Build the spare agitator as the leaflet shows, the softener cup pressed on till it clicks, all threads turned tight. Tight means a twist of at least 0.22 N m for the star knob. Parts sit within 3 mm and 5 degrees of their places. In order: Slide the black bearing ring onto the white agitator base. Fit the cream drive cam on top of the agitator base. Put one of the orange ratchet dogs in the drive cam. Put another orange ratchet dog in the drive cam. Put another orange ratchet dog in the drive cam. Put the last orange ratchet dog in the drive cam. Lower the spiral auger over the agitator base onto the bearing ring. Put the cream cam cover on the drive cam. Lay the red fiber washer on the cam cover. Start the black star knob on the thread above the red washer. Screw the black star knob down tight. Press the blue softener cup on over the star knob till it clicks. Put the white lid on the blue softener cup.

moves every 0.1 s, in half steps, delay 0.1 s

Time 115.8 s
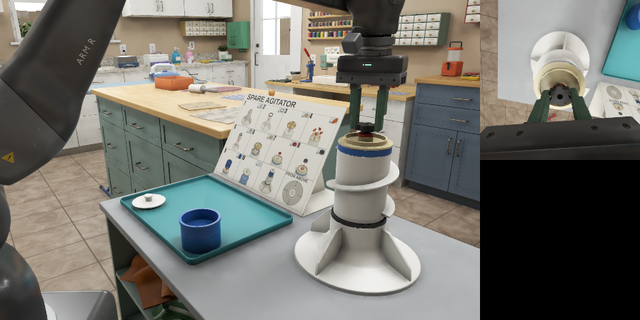C518 R557539419500600500423500564033e476457380

hold
R498498496500500500500
hold
hold
R498498496500500502513
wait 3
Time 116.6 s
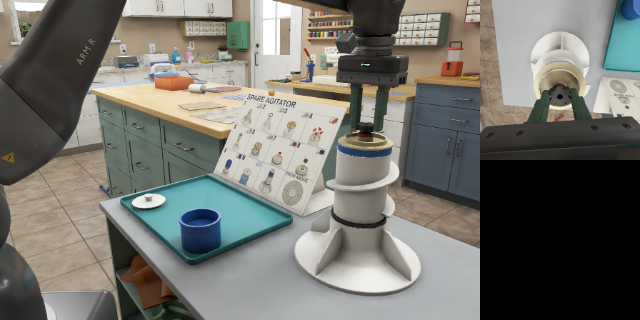C518 R557539419500600500426500568033e476457380

hold
hold
R498498500500490500500
R498498500500450500500
R498500498500408500500
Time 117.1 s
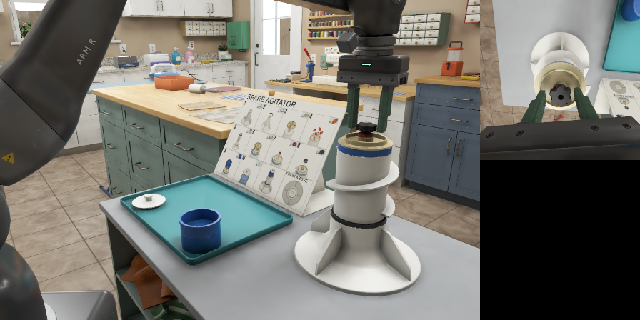C518 R557539418500600500425500566046e476457380

R498500498500386500500
R498498498502382500500
R498498498502382500500
R498498498500382500500
R498498498500382500500
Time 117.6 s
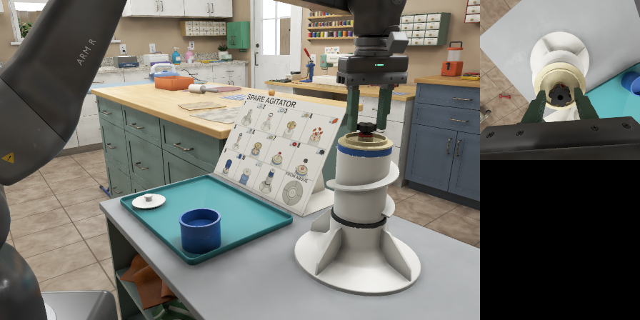C518 R557539418500600500403500475046e476457380

R498498500500382500500
R498498498500382500500
R498498498500380500500
R498498498500380500500
R498498498502382500500
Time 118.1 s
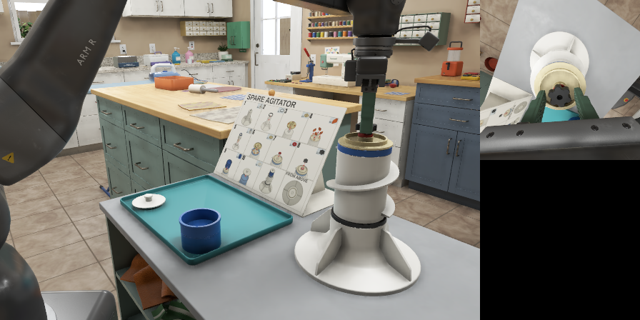C518 R557539418500600500489500401046e476457380

R498498498500382500500
R498498498500382500500
R498498500500382500500
R498498498500382500500
R498498498500380500500
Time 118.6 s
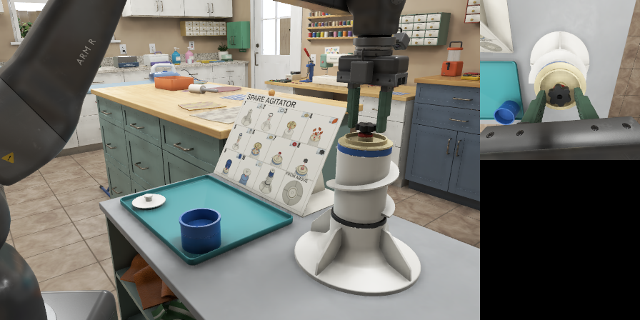C518 R557539418500600500583500444046e476457380

R498498498500380500500
R498498498500382500500
R498498498500382500500
R498498498500382500500
R498498498502382500500
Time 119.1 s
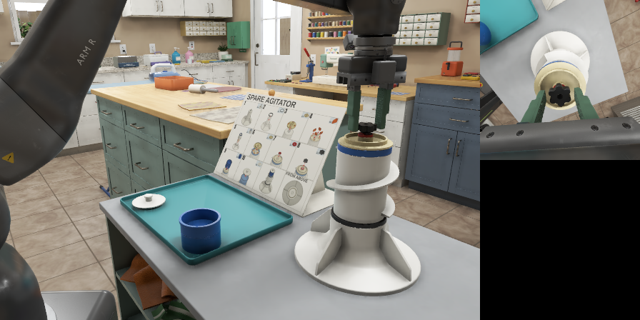C518 R557539418500600500593500538046e476457380

R498498498502382500500
R498498498500390500482
R498498498500430500500
R498498500500472500500
hold
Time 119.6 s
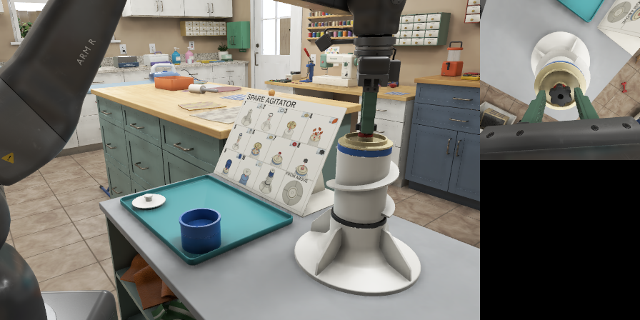C518 R557539418500600500522500598044e476457380

hold
hold
R498498498500502500494
hold
hold
R498498498500548498500
